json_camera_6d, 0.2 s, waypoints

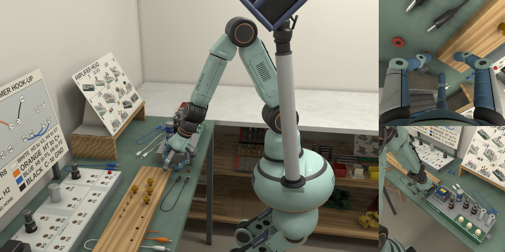R -81 162 1489, -40 85 34, -91 -32 -27, 53, tips 0 -33 146, 30 18 146, -31 18 146. Base. Camera 1668, -1 -91 -42
{"arm": {"position": [-0.081, 0.162, 1.489], "rotation": [0.116, 0.418, -0.901, -0.909, -0.320, -0.265], "gripper": 0.053, "thumb": [0.000, -0.033, 0.146], "index": [0.030, 0.018, 0.146], "middle": [-0.031, 0.018, 0.146]}, "base": [0.000, 0.000, 0.000]}

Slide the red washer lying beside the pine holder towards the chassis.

{"arm": {"position": [-0.083, 0.162, 1.489], "rotation": [0.117, 0.421, -0.899, -0.907, -0.322, -0.269], "gripper": 0.062, "thumb": [0.000, -0.047, 0.148], "index": [0.031, 0.018, 0.146], "middle": [-0.031, 0.018, 0.147]}, "base": [0.000, 0.000, 0.000]}
